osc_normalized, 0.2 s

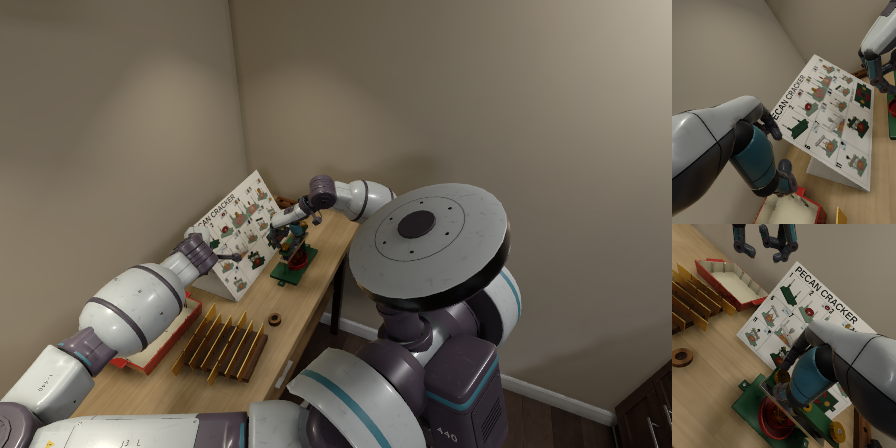R 667 -188 161, 2 0 -100, 80 61 2, 12, tips 21 35 153, 24 81 154, 9 56 87. L 731 80 233, 33 -7 -94, -84 43 -32, 23, tips 24 -28 133, 25 -89 136, 9 -54 93. Base. Camera -61 406 1011, 51 -59 -63, -73 -68 6

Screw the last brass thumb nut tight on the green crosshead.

[0.000, 0.000, 0.000, 0.000, 0.000, 0.000, 0.71, -0.014, -0.010, 0.002, 0.014, 0.016, 0.004, 0.000, 0.000, 0.000, 0.000, 0.000, 0.000, 0.000, 0.000, 0.000, 0.62, 0.000, 0.000, 0.000, 0.000, 0.000, 0.000, 0.000, 0.000, 0.000, 0.000, 0.000, 0.000]
